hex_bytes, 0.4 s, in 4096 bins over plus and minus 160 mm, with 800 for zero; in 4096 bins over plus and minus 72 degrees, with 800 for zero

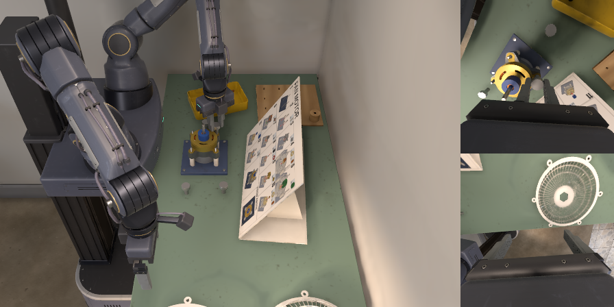R -171 830 485, 0 100 0, 0 0 -100, 110. L -49 970 1044, 0 100 0, 83 0 56, 25. Base. Camera 1086, 0 73 69, 100 0 0

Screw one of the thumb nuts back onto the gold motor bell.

800800800800800800000800800800802802841A33800800800
